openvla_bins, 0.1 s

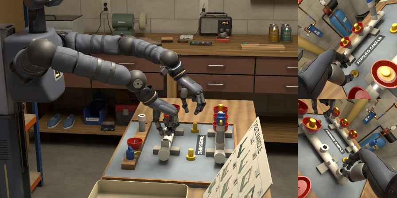R 56 113 1721, 1 95 30, 97 -9 24, 6, tips 15 36 124, 24 57 125, 6 57 125, -10 40 66, -22 39 60. L 170 45 1965, 1 96 29, -90 -11 41, 25, tips 15 -27 124, 24 -67 126, 7 -67 125, -10 -41 65, -21 -40 59. Camera 1600, -1 -95 -30

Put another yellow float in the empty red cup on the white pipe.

128 128 128 128 128 128 16 128 128 128 128 128 128 128 128 128 128 128 128 128 128 128 131 133 131 128 128 128 66 128 128 128 128 128 128 128 128 128 128 128 128 128 128 128
